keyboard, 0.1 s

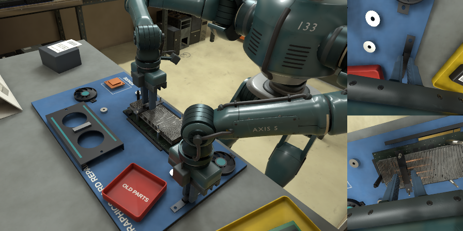R -53 474 648, 0 100 0, 66 0 -76, 27. L 64 513 353, 1 100 0, 65 -1 -76, 11. Base. Camera 544, 3 63 78, 100 -5 0

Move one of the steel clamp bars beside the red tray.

L> x11
